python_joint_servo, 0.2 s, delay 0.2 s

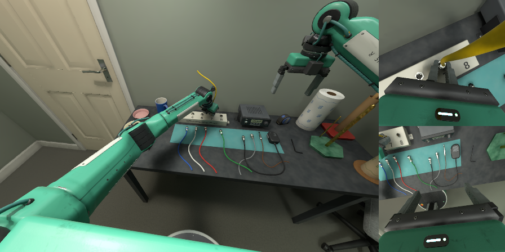R joints 96 46 -69 88 -87 115 -136, 621 -307 349, 0 0 -100, 0 -100 0, 110. L joints 67 1 -59 51 50 -66 6, 820 -49 61, 41 -30 -86, -58 -81 1, 17. Torso joints 563. Camera 138 9 597, 71 9 -70, 12 -99 0
right.servo_j([1.677, 0.796, -1.204, 1.531, -1.510, 2.013, -2.379])
right.gripper.move(0.110)
left.servo_j([1.163, 0.023, -1.022, 0.893, 0.869, -1.160, 0.103])
left.gripper.move(0.017)
torso.move(0.563)

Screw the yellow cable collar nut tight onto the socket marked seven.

right.servo_j([1.676, 0.797, -1.204, 1.531, -1.510, 2.013, -2.380])
left.servo_j([1.250, -0.066, -0.922, 0.529, 1.228, -1.234, -0.868])
left.gripper.move(0.013)
